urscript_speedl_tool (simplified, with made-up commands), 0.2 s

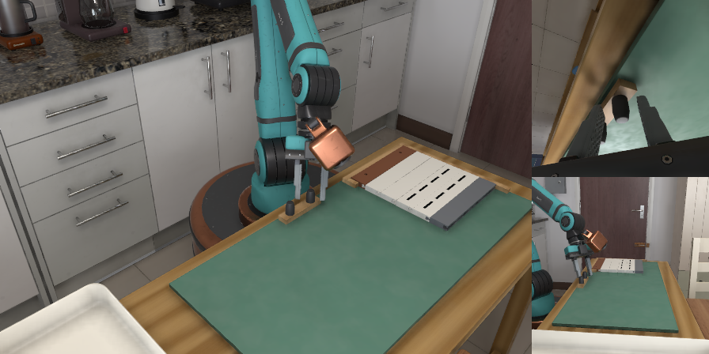R 89 595 842, -5 90 -44, 99 0 -11, 41. Camera 1377, 0 55 84, 100 1 0

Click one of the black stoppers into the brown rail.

speedl(in_tool([-0.002, 0.000, 0.001, 0.00, 0.00, 0.00]), a=5)
rq_move(254)
